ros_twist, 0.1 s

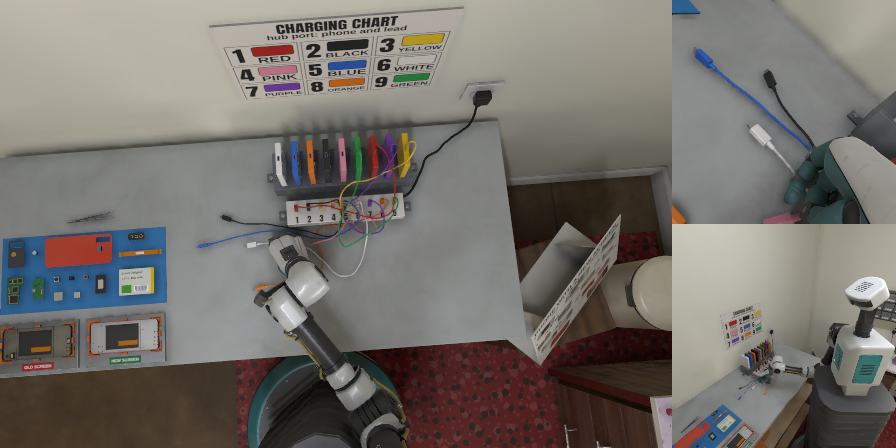R 469 -260 833, -2 14 -99, 98 -21 -5, 11, tips 17 29 107, 18 65 108, 6 44 74, -10 40 66, -22 39 60. Base. Camera 283 -297 2091, 14 -10 -99, -63 -78 -1

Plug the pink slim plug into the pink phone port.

twist: {linear: {x: 0.010, y: -0.024, z: 0.035}, angular: {x: 0.49, y: -0.14, z: 0.86}}
gripper: {position: 0.011}
thumb: {thumb_x: 0.000, thumb_y: 0.000, thumb_z: 0.000}
index: {index_x: 0.000, index_y: 0.000, index_z: 0.000}
middle: {middle_x: 0.000, middle_y: 0.000, middle_z: 0.000}
ring: {ring_x: 0.000, ring_y: 0.000, ring_z: 0.000}
little: {little_x: 0.000, little_y: 0.000, little_z: 0.000}
cmd_vel: {linear: {x: 0.000, y: 0.000}, angular: {z: 0.00}}
